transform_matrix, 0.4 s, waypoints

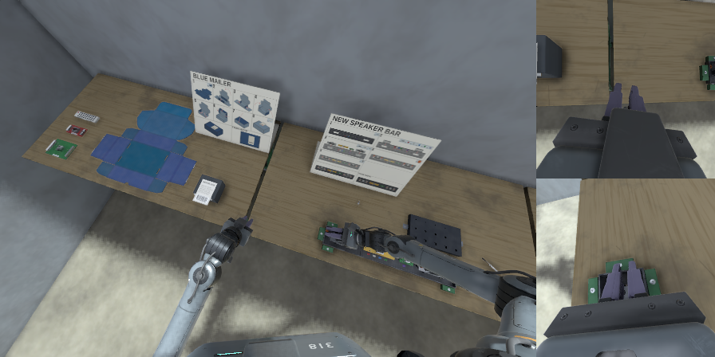R 301 -289 42, 28 69 -67, 93 -38 0, 13. L 352 70 174, 49 -31 -82, -53 -85 0, 16. Base. Head -4 68. Camera 217 -4 945, 38 -3 -93, -7 -100 0
right matrix: 0.248 0.927 0.281 0.301 0.619 -0.375 0.690 -0.289 0.745 0.003 -0.667 0.042; gripper: 0.013
left matrix: 0.691 -0.535 0.486 0.352 -0.438 -0.845 -0.306 0.070 0.575 -0.001 -0.818 0.174; gripper: 0.016
base: 0.000 0.000 0.000
head: -0.070 1.185

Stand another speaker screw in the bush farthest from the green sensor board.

right matrix: 0.237 0.927 0.291 0.311 0.599 -0.375 0.708 -0.292 0.765 0.006 -0.644 0.040; gripper: 0.012
left matrix: 0.691 -0.535 0.486 0.352 -0.438 -0.845 -0.307 0.070 0.574 -0.001 -0.819 0.173
